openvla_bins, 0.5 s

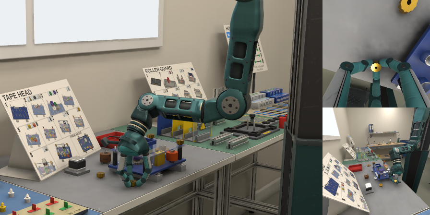R -88 229 1655, -3 98 18, 68 -12 72, 19, tips 0 -18 151, 16 9 151, -15 9 151. Base. Camera 1401, 3 -98 -19

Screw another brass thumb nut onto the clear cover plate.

129 95 122 128 128 128 8 128 128 128 128 128 128 128 128 128 128 128 128
